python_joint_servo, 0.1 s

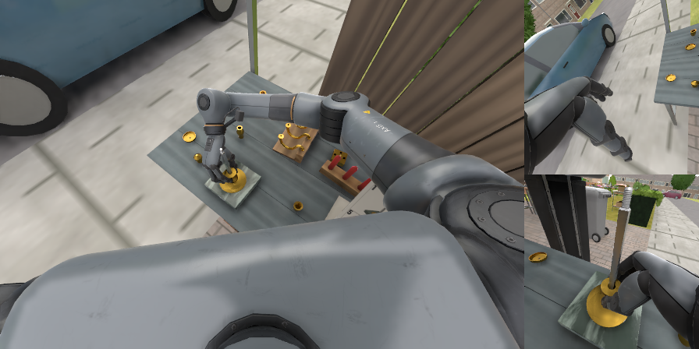R joints 67 16 -80 60 -63 95 103, 364 62 71, -34 -37 -86, -77 64 3, 18, tips 17 28 123, 25 62 125, 6 64 124, -14 43 56. L joints -32 72 75 125 95 -97 13, 346 498 409, 0 0 -100, -100 0 0, 96, tips 17 13 122, 29 -106 123, 6 -107 125, -18 -107 121. Torso joints 596. Base. Head -8 65. Camera 110 -8 589, 42 -6 -90, -13 -99 0
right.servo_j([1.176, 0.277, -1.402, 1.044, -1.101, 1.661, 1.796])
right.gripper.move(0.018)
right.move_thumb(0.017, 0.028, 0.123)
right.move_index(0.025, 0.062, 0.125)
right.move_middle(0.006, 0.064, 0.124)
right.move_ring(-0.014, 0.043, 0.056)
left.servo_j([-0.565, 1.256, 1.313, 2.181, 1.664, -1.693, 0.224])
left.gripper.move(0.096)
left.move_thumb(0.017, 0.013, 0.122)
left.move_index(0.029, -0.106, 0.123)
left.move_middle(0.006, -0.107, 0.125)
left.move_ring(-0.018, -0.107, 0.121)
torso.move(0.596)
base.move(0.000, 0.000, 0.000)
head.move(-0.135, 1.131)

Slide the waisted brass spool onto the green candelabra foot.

right.servo_j([1.175, 0.275, -1.404, 1.040, -1.103, 1.659, 1.792])
right.gripper.move(0.004)
right.move_thumb(0.019, 0.040, 0.120)
right.move_index(0.025, 0.055, 0.122)
right.move_middle(0.006, 0.060, 0.122)
right.move_ring(-0.013, 0.043, 0.056)
